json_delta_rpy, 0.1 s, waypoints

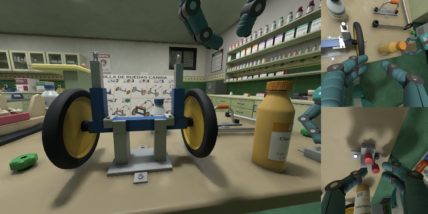R 369 -438 964, -17 32 -93, -97 -22 10, 29, tips 0 -23 145, 12 23 146, -12 23 146. L 349 -128 1158, 33 -39 -86, -22 -92 33, 26, tips 0 22 145, 12 -21 146, -12 -21 146. Base. Head -8 9. Camera 199 -13 1075, 98 -14 -15, -14 -99 0

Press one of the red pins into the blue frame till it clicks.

{"right": {"position": {"x": -1.7, "y": 2.2, "z": -7.0}, "rotation": {"roll": -0.1, "pitch": 0.0, "yaw": 0.0}, "grip": 0.14, "thumb": {"thumb_x": 0.0, "thumb_y": 8.0, "thumb_z": -2.0}, "index": {"index_x": 0.0, "index_y": -7.0, "index_z": -1.0}, "middle": {"middle_x": 0.0, "middle_y": -7.0, "middle_z": -1.0}}, "left": {"position": {"x": 0.1, "y": -0.4, "z": -0.4}, "rotation": {"roll": 0.2, "pitch": 0.0, "yaw": 0.1}, "thumb": {"thumb_x": 0.0, "thumb_y": 0.2, "thumb_z": -0.1}, "index": {"index_x": 0.0, "index_y": 0.2, "index_z": -0.1}, "middle": {"middle_x": 0.0, "middle_y": 0.2, "middle_z": -0.1}}, "base": {"forward": 0.1, "left": -0.2, "turn_left": 0.0}}
